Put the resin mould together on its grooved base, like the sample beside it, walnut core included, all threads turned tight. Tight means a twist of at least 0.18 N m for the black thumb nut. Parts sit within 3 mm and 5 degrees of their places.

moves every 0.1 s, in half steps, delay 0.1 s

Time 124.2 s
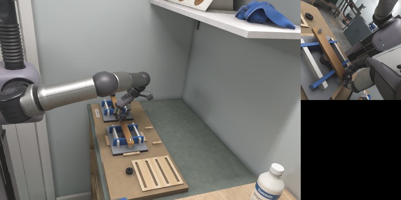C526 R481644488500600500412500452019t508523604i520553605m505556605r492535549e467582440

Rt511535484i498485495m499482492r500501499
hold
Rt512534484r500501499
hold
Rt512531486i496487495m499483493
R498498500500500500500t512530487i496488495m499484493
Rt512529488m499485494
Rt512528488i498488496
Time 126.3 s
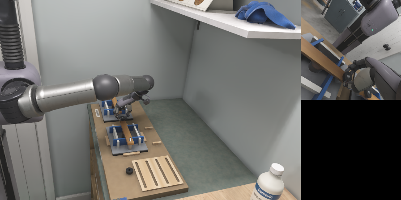C526 R481644488500600500401500489018t506523604i521553605m505556605r492536547e468581433

hold
hold
hold
hold
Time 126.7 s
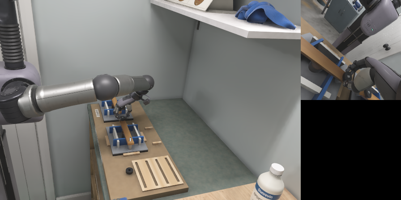C526 R481644488500600500401500489019t507523604i520553605m505556605r492536547e468581433

hold
hold
hold
Rt513520493i498491497m500490496
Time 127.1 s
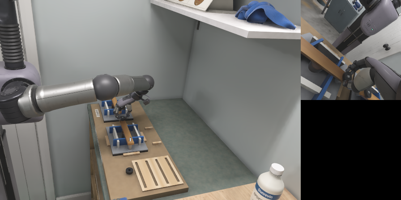C526 R481644488500600500401500489019t508523604i520553605m505556605r492536547e468581433

Rt503505499i499498499m500498499
Rt500499500i500501500m500501500
Rt500498500i500503500m500502500
Rt501497500i500504500m500503500
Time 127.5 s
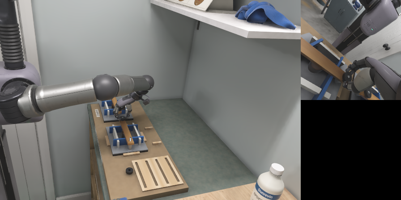C526 R481643488500600500401500490023t507520604i521555605m505558605r492536547e469581433

Rt502495500i500505500m500505500r500500501
Rt504493500i500508500m500506500r500499504
Rt504496501i499506501m500504500r500499504
Rt503498500r500499504
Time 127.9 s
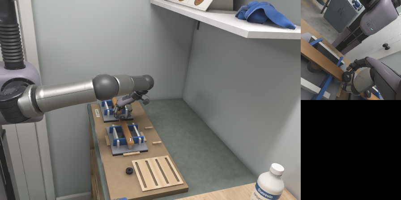C526 R481644489500600500401500490036t510514604i520563605m505564605r492535550e469581433

Rt502500500r500499504
Rt501501500r500499504
Rr500499503
R498494500500492500500
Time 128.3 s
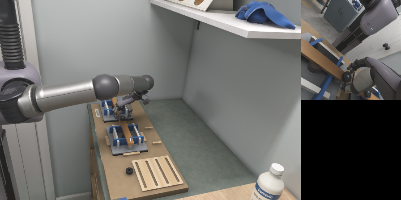C526 R481643489500600500401500490036t512515604i520564606m505564606r492534554e469581433

R498488500500470500500r500500501
R498478498500438500500
R499472494500404498500
R501468488500378498500t501498500i500502500m500502500
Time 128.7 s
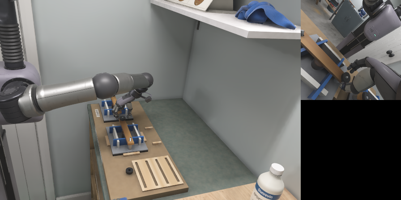C526 R481641488500600500407500462036t512515604i520564606m505564606r492534555e467581437

R504470478500362500500e475452532
R505476463498356500500e469426513
R509484443498356500500t500499500e478422476
R513492422498356500500e490432435
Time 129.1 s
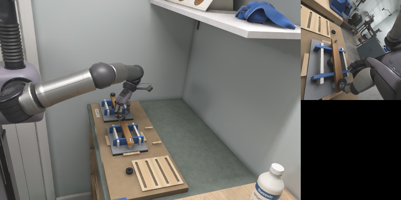C526 R482637483501600501463501407039t513513604i520566606m505566606r492534555e463571440

R520496396498354500500
R527498375498354500500
R527498363498354500500
R525498359498354500500
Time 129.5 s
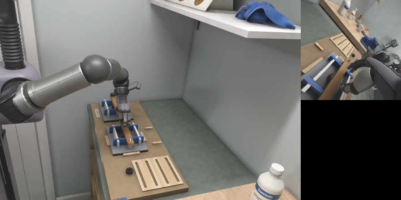C526 R487637464501600501543500410040t513513604i520566606m505566606r492534555e462561418

R523498361498356500500
R520498368498360500500
R517500380498372500500
R516500392498384500500
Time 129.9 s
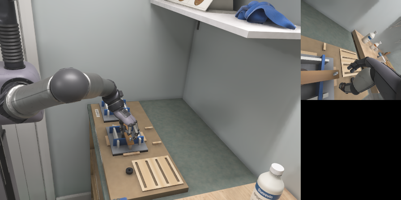C526 R491636441499600501595501468040t513513604i520566606m505566606r492534555e449565379

R515504402500392498500
R516514414500396498500
R517526420500398498500e392702420
R514544436500420498500e418648461
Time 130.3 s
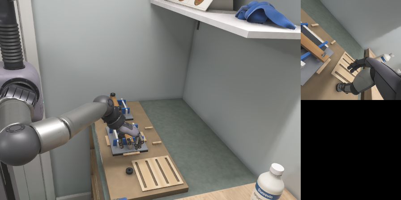C526 R494638425499600501596501528040t513513604i520566606m505566606r492534555e430596356

R511562451498452496500e444582483
R505564471
R501554488498494498500
R500534496
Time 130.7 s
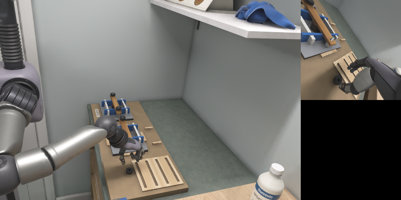C526 R495648419500600500588499547040t513513604i520566606m505566606r492534555e423606354

hold
hold
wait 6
R500500504
hold
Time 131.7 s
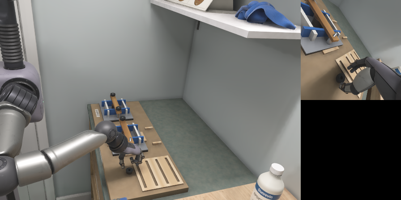C526 R495650418500600500588500547040t513513604i520566606m505566606r492534555e422606353

hold
R500498502
R500498502
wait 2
R498514500
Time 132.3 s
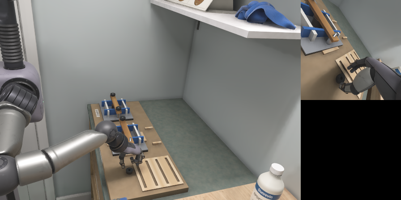C526 R495650419500600500588500547040t513513604i520566606m505566606r492534555e423606353

R498528500
R498536498
R498534500t500504500i500496500m500495500
R498528500i500497499m500497499
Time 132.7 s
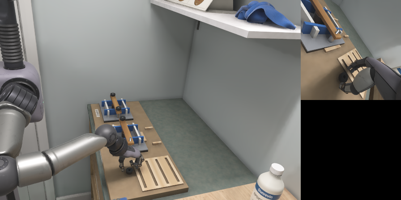C526 R495655418500600500588500547038t513514605i520565606m505565606r492534555e422606353

R498520502i500496500m500497500
R500512502t500504499i500497499m500498499
Rt500509498i500495499m500496499r500500498
Rt501514497i500492498m500493498
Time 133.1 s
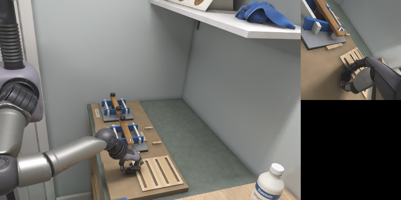C526 R495657419501600500588499547028t513520604i520561605m505561604r492534555e423606353

Rt500508499i500494500m500496500r500500497
Rt500507498i499493499m500496499
Ri499493499m500495499r500500498
Rt501509498i499491498m500494498r500500498
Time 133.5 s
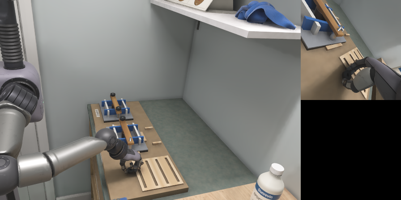C526 R496657419501600501588498547022t513525603i520560605m505558604r492534552e423606353

Rr500500498
Ri499491499r500500498
Rm500494499r500500498
Rt500509498r500501498
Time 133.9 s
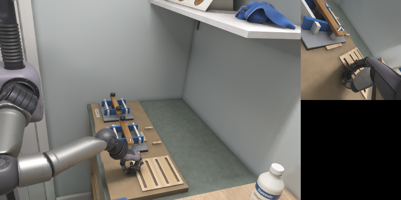C526 R496657419502600501588498547021t513525603i520560605m505558604r492534549e423606353

Ri499491498m500493498r500501498
hold
R496504500t500510497i499490498r500501499
R496498500
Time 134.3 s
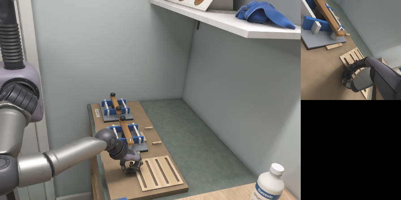C526 R495657418501600500588499547021t513524604i520558605m505557604r492535548e423606353

R494496501
R488496497t501512497i499493499
R482496496
R475498494
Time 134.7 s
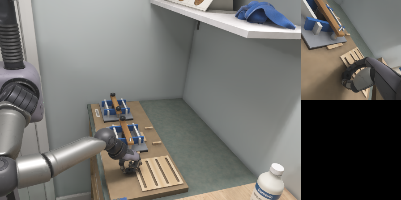C526 R494657418500600500588500547021t513523604i520557606m505556604r492536547e421608353

R478500496
R486502497
Rt501506498i500496499m500497499
Rt500499500i500499500m500499500
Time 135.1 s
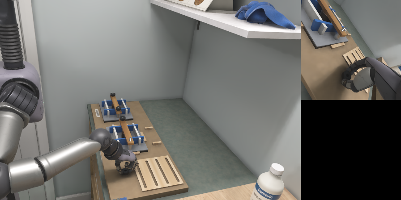C526 R491657417500600500588499547021t513523604i520557606m505557604r492536547e417611353

Rt500498500i500502500m500502500
Rt500498500i500503500m500503500
Rt500497500i500504500m500504500
Rt500498500
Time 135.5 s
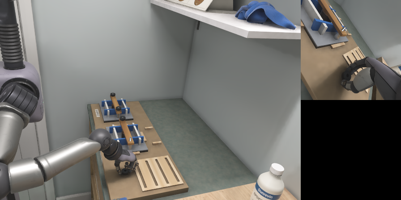C526 R491657417500600500588500547027t513520604i520560606m505559604r492536547e417611353

Rt500498500m500501500r500499503
Rt500498500m500501500r500498505
R500500502m500501501r500498505
R500504502r500499505
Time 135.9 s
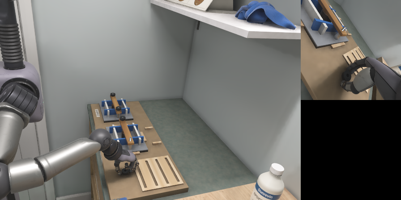C526 R491657417500600500588500547031t512518604i520562606m505561605r492534552e417611353

Rt500504501i500493500m500496501r500500504
Rm500495500
Rt500504500i500493499m500494499
R498500502t500501500m500494500
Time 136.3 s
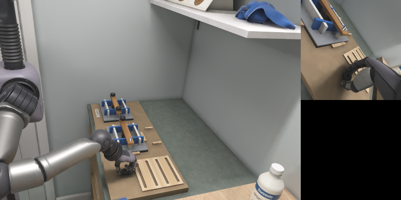C526 R491658417500600500588500547024t512520605i520556606m505557605r492534555e418611353

Ri499498500m500495500
Rt501503500i499499500m500501500
R500500502t501509498i499496499m500499499r500500499
Rt501514496i499494498m500496498r500500497
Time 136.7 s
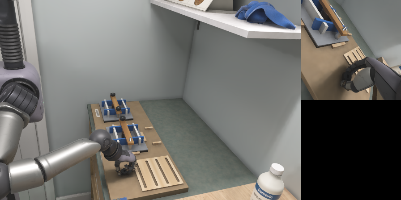C526 R491658417500600500588500547023t512520605i520555606m505556605r492534555e417611353

Rt501516495i499492497m500494497
Rt501514496m499493497
Rt501514496i499491497r500500498
Ri499491498r500500498
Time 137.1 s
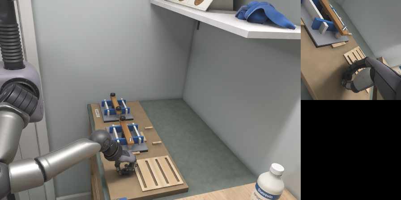C526 R491658417500600500588500547020t512522604i520555605m505555605r492534552e418611353

Rr500500498
hold
Rr500500498
hold
R500494502
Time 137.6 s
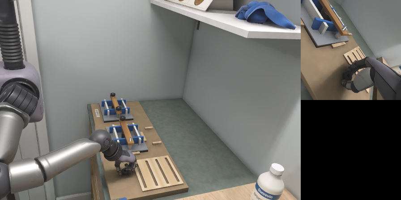C526 R491658417500600500588500547020t512522604i521555605m505555605r492534549e418611353

R498472502r500501498
R498442502
R499406508
R500386520500498500500
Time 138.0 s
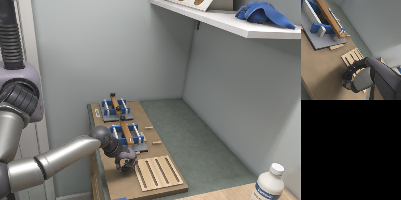C526 R491650417501600500588499547020t512522604i521555605m505555605r492535548e418610353

R503396556500490500500r500501499
R505420596500482500500
R508450624498478500500
R507474636498478502500
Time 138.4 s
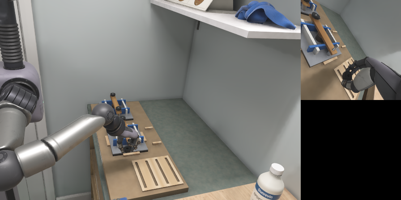C526 R492635430501600500584499554020t512522604i521555605m505555605r492536547e430596355

R504494626500478502500
R502510608502480502500
R501520576502486500500
R500524546502492500500
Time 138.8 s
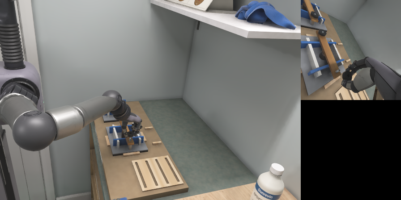C526 R493636448500600499578501563020t512522604i521555605m505555605r492536547e443578366

R498520522
hold
hold
hold
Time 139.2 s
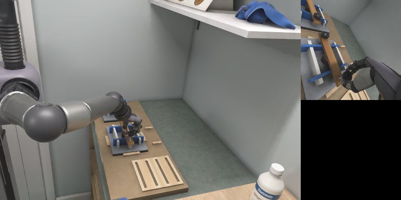C526 R493638451500600500577500564020t512522604i521555605m505555605r492536547e445577369

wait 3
R500504502500498498500
R500510502
R500514502500498498500
R498514500
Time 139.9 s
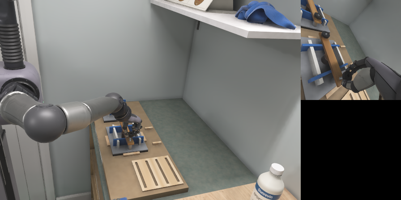C526 R493640451501600500576499565020t512522604i521555605m505555605r492536547e446578369

R498514500
R498514502
R500514502
R500512502
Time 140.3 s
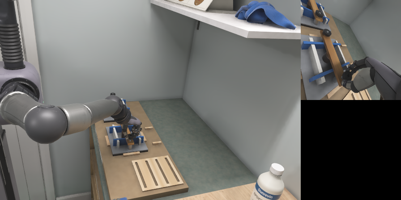C526 R493642451501600500576499565020t512522604i521555605m505555605r492536547e446578369

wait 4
Rt502514497i498490497m501494498
hold
hold
R498500500500542500500e511500511
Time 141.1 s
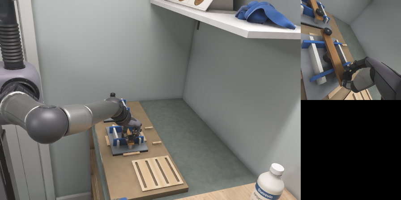C526 R493643451501600500576499565020t512521604i521555605m506554605r492536547e446579369

R498502500500586502500
R500502502500624502500
R500500502500644500500e563458595
R500500500500652498500
